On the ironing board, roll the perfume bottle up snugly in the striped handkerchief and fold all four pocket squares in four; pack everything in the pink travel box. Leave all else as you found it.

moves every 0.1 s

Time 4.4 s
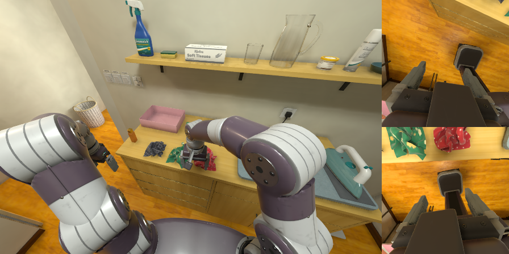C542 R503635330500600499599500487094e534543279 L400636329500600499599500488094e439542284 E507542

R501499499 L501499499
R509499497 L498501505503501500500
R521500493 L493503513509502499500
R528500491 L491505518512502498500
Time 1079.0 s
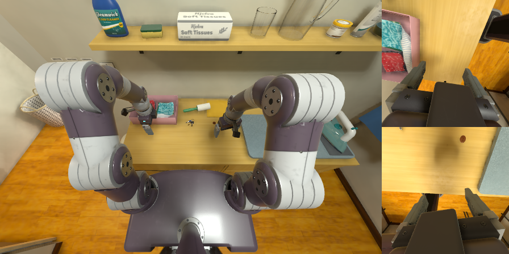C558 R544651335500600500597500524094e545542289 L446647345500600503500503400094e449540295 E500557

hold
hold
R499500499
hold
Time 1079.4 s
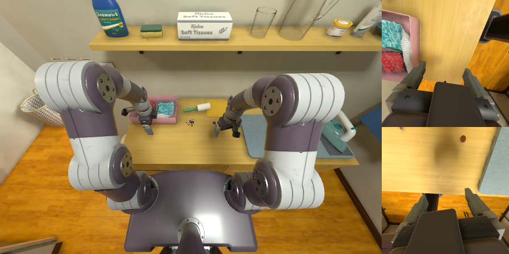C558 R544651335500600500597500524094e545542289 L446647345500600503500503400094e449540295 E500557

R500499499
hold
hold
hold
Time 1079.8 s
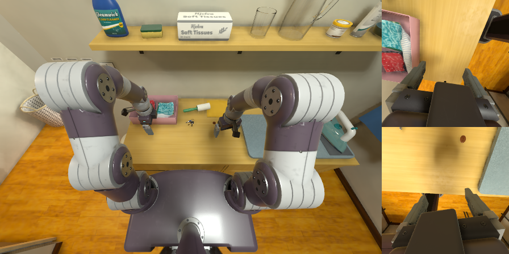C558 R544651335500600500597500524094e545542289 L446647345500600503500503400094e449540295 E500557

hold
hold
hold
hold
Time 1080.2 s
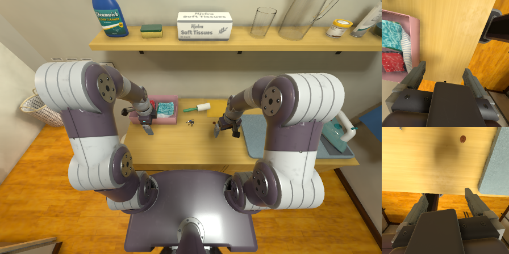C558 R544651335500600500597500524094e545542289 L446647345500600503500503400094e449540295 E500557

done
